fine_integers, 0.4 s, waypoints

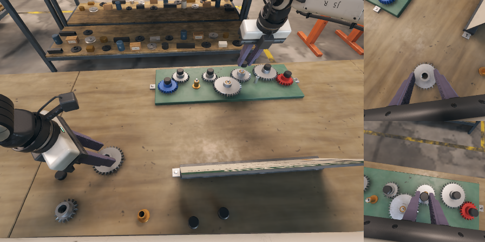R 690 -238 914, 34 2 -94, 5 -100 -1, 25. L 355 208 865, 23 -25 -94, -73 -68 0, 54. Base. Camera 143 -1 1303, 59 -1 -81, -1 -100 0
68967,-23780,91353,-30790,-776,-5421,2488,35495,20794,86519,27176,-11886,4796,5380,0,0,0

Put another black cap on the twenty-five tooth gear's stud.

69679,-24274,90064,-30812,-779,-5544,10,35485,20796,86511,27171,-11860,4813,5380,20,9,5
